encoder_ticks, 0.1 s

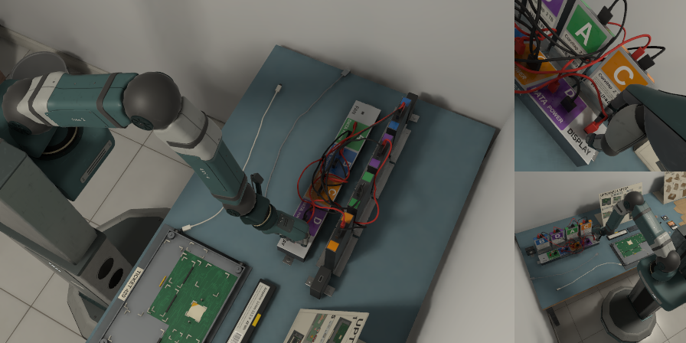R joints 79 58 108 -24 0, 179 -534 58, 1 -2 -100, 19 -98 2, 7, tips 16 31 124, 16 62 125, 6 43 73. Torso joints 768. Base. Camera -249 -787 1431, 36 28 -89, 49 -87 -7
2948,2709,3278,1771,2050,7,16,31,124,16,62,125,6,43,73,768,0,0,2048

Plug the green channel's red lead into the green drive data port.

2942,2715,3272,1770,2054,6,15,32,123,16,61,124,6,43,74,768,0,0,2048
